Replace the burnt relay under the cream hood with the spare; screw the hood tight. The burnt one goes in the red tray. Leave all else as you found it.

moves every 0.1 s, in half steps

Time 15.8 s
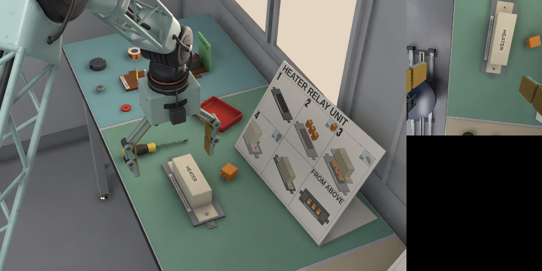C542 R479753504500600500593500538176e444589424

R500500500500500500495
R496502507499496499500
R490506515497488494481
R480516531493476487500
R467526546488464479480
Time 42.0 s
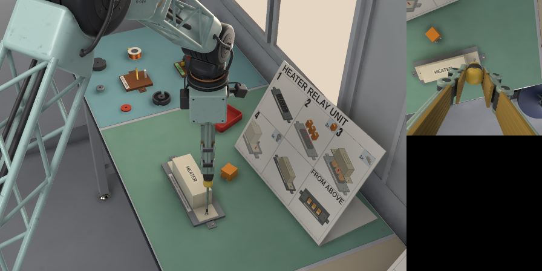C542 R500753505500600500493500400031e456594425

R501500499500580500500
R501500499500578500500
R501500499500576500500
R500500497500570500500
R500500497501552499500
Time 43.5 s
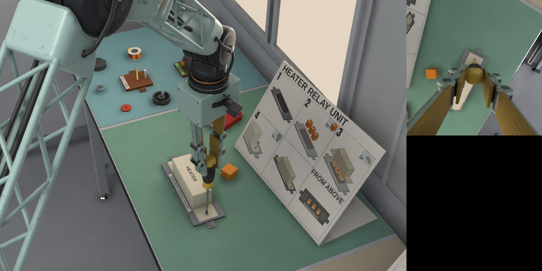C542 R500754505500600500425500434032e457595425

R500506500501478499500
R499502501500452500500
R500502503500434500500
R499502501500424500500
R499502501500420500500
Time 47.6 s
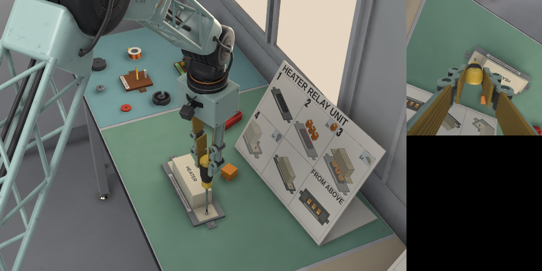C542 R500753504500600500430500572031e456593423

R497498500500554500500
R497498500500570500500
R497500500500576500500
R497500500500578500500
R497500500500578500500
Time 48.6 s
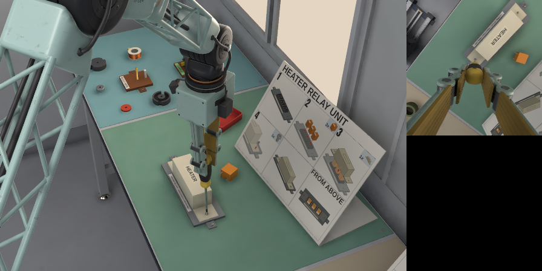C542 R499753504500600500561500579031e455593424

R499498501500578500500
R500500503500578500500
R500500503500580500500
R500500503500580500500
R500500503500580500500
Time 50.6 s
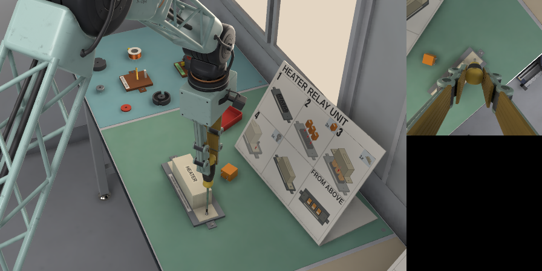C542 R500753505500600500443500418031e456594424

R501500499500554500500
R500500500500526500500
hold
hold
R500502500
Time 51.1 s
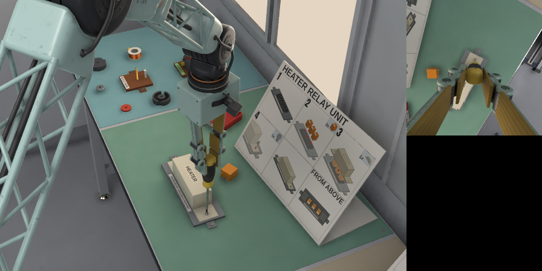C542 R500753505500600500425500434031e456594424

R501504501
R501506501
R500508500500498500500
R500506500500478500500
R500504500500452500500
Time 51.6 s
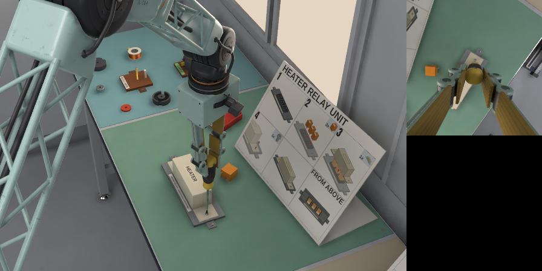C542 R500754505500600500434500425031e457595425

R499502501500434500500
R499502501500424500500
R499502501500420500500
R497502500500420500500
R497502500500420500500
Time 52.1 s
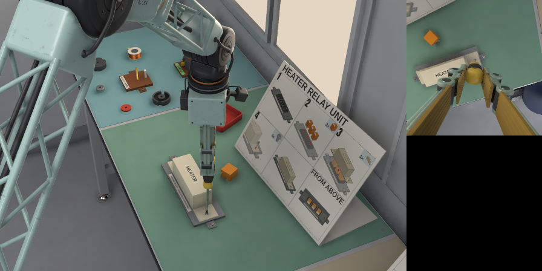C542 R500754505500600500501500400031e457595425

R497502500500420500500
R499502501500420500500
R497502500500420500500
R497502500499420499500
R499502499500420500500
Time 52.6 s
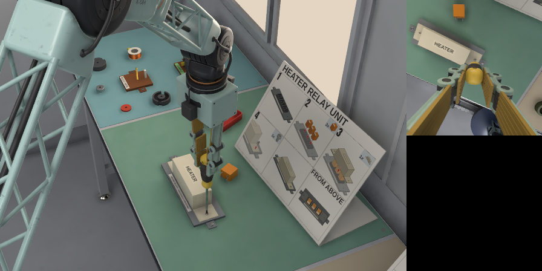C542 R499754506500600500571500430031e456595425

R499502499500422500500
R499502499500420500500
R499502499499420499500
R499502499499420499500
R500502497500420500500
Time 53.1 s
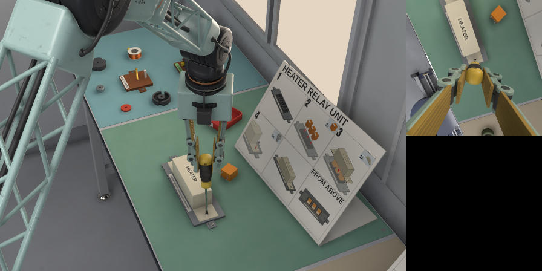C542 R499754505500600500600500500031e456594425

R500502497500422500500
R500502497500420500500
R500502497499420499500
R501502499499420499500
R501502499499420499500
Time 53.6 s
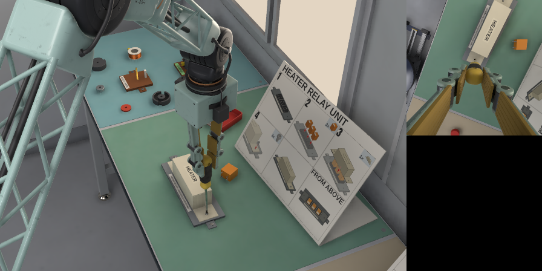C542 R499754505500600500571500570031e456594425

R501502499500422500500
R501502499501422499500
R501502499501420499500
R501502499501420499500
R503502500500420500500
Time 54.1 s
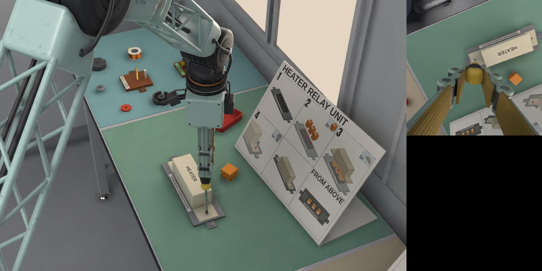C542 R499754504500600500502500600031e456594424

R503502500500420500500
R503502500501420499500
R503502500501422499500
R504502501501432499500
R501502501500444500500
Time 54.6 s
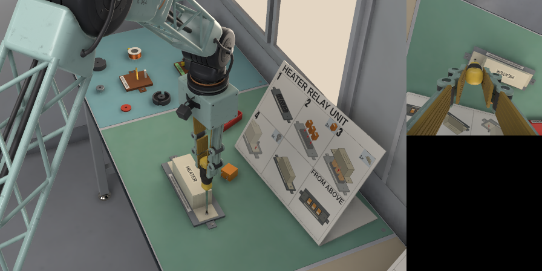C542 R500754504500600500436500577031e456594424

R500502500500468500500
hold
hold
R500498500500500500500
R500492500
R500488500
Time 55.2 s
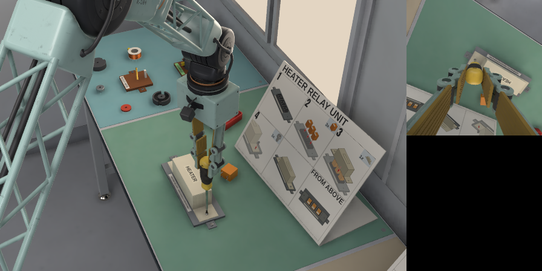C542 R500754504500600500429500570031e456594424

R499490499500506500500
R500496500500528500500
R499498501500554500500
R497500500500570500500
R497500500500576500500
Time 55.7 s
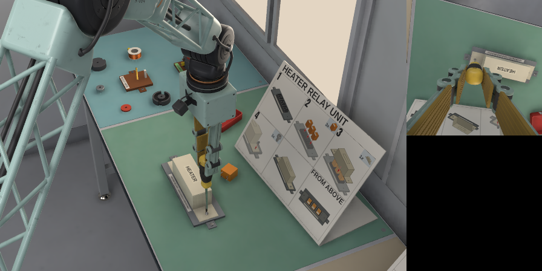C542 R499752504500600500458500591031e456593423

R499500501500578500500
R499498501500578500500
R497500500500580500500
R497500500500580500500
R499500501500578500500
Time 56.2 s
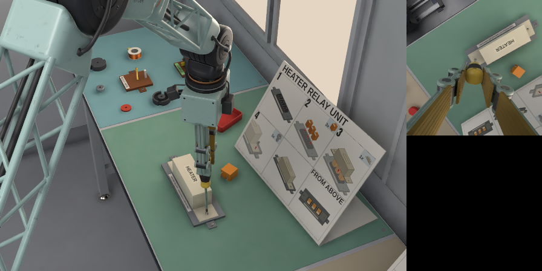C542 R499753504500600500534500594031e455593424

R500498503500578500500
R499498504500580500500
R497500503500580500500
R499500501500580500500
R501500501500580500500
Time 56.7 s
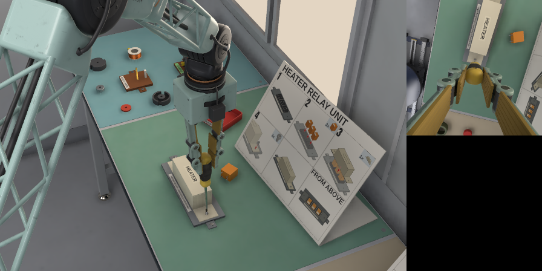C542 R498752505500600500590500544031e455593424

R503500503500580500500
R500500503500580500500
R500500503500578500500
R501498501500580500500
R503500500500580500500
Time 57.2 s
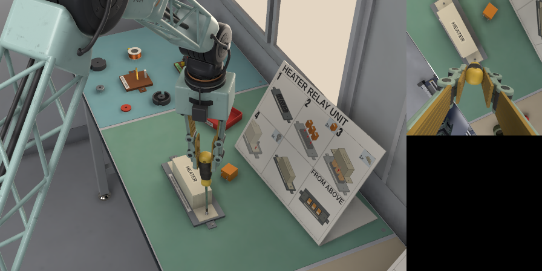C542 R499752505500600500595500468031e455594424

R503500500500578500500
R501500501500580500500
R501500501500580500500
R503500500500580500500
R503500500500580500500
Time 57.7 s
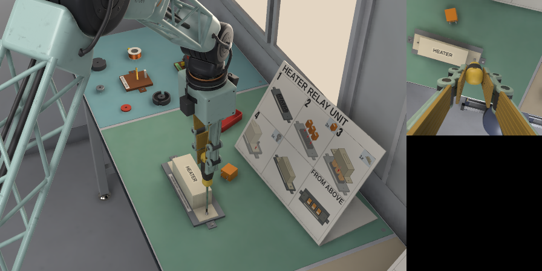C542 R499752506500600500546500411031e456594425

R501500499500578500500
R501500499500578500500
R501500499501580499500
R501500499500580500500
R501500499500578500500
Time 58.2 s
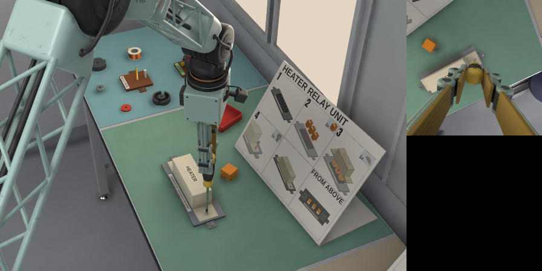C542 R500753505500600500470500405031e456594424

R501500499500576500500
R500500497500572500500
R501500499500552500500
R500500500500524500500
R500500500500506500500
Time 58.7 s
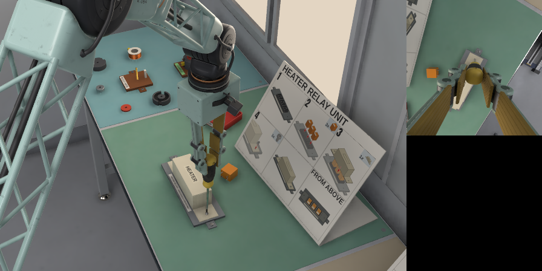C542 R500753505500600500425500433031e456594424

hold
hold
R500502500
R501504501500502500500
R501506501
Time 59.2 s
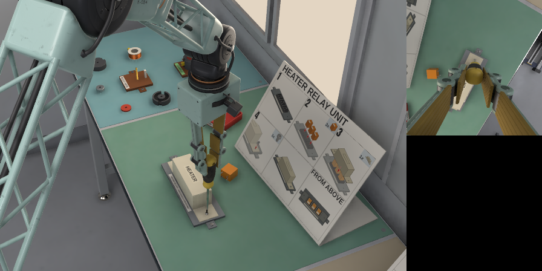C542 R500753505500600500425500434031e456594425

R500508500500496500500
R500506500501476499500
R500502500501452499500
R499502501500434500500
R500502503500426500500
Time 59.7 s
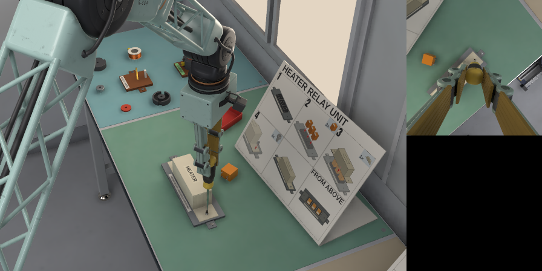C542 R500754505500600500456500410031e457595425

R499502501500422500500
R499502501500420500500
R499502501500420500500
R497502500500420500500
R497502500500420500500
